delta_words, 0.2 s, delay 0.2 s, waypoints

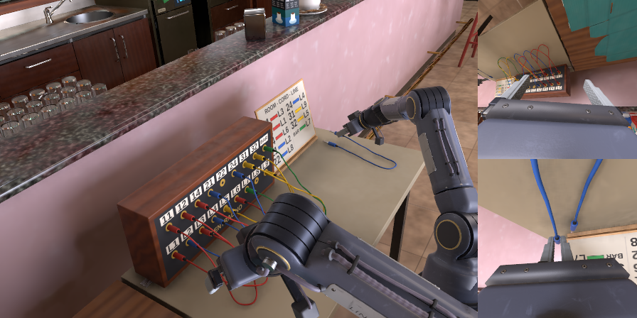R 327 787 1451, -51 64 57, -74 0 -67, 12. L -29 506 497, -27 80 54, -89 0 -45, 110. Base. Camera 832, -4 51 86, 100 8 0

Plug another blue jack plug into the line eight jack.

R left 50 up 50 near 70 cw 1 close 12 L near 1 tipaway 0 B500500500
